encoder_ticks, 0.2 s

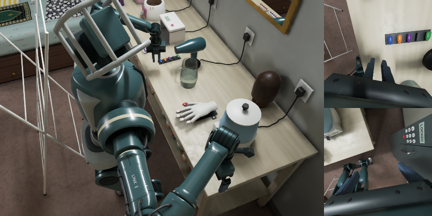R joints 20 100 -5 128 -73 96 -144, 302 -373 302, 0 0 -100, 0 -100 0, 110. L joints 90 92 -115 105 -96 66 91, 327 488 76, 0 -1 -100, 97 -24 0, 20. Torso joints 423. Base. Camera 38 -692 1117, 16 61 -78, 96 -27 -1
2272,3185,1992,3501,1214,3139,414,110,3073,3090,738,3242,951,2798,3078,20,423,0,0,2048

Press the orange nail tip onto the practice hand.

2276,3185,1982,3502,1210,3135,414,110,3066,3010,707,3073,1023,2752,3095,20,425,0,0,2048
